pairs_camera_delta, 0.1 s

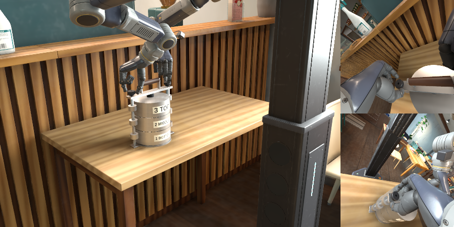R -12 -129 1400, 5 97 23, 22 21 -95, 20, tips 15 23 125, 15 71 126, 6 43 74, -10 40 66, -22 39 60. L -140 -87 1289, -9 92 38, 94 20 -27, 19, tips 15 -23 124, 15 -71 126, 6 -43 74, -10 -40 66, -22 -39 59. Base. Camera 579, -2 -94 -34

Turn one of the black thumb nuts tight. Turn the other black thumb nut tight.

R: position x=+0 y=+2 z=+0 rotation rx=+0.3 ry=-2.8 rz=-1.3 grip=-1 thumb thumb_x=+0 thumb_y=+0 thumb_z=+0 index index_x=+0 index_y=+0 index_z=+0 middle middle_x=+0 middle_y=+0 middle_z=+0 ring ring_x=+0 ring_y=+0 ring_z=-1 little little_x=+1 little_y=+0 little_z=-1 | L: position x=+1 y=+2 z=+1 rotation rx=-0.1 ry=-2.8 rz=-1.1 grip=+1 thumb thumb_x=+0 thumb_y=+0 thumb_z=+0 index index_x=+0 index_y=+0 index_z=-1 middle middle_x=+0 middle_y=+0 middle_z=+0 ring ring_x=+0 ring_y=+0 ring_z=+0 little little_x=+0 little_y=+0 little_z=-1 | base forward=+0 left=+0 turn_left=+0.0
